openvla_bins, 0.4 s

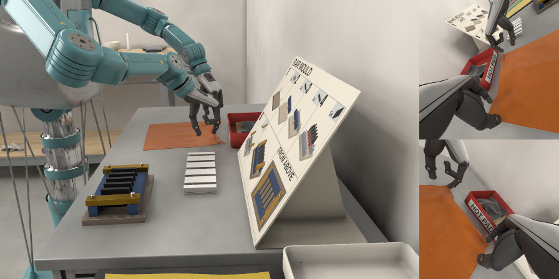R -9 -26 1077, 4 94 34, 97 -11 22, 17, tips 15 24 124, 15 70 125, 6 43 74. L 7 -96 1281, 3 94 34, -67 -23 70, 17, tips 15 -24 125, 15 -69 125, 6 -44 74. Base. Camera 383, -3 -94 -34

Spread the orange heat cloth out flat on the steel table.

103 124 128 126 81 111 45 128 128 128 128 128 128 128 128 128 93 125 120 129 156 137 46 128 128 128 128 128 128 128 128 128 128 128 128
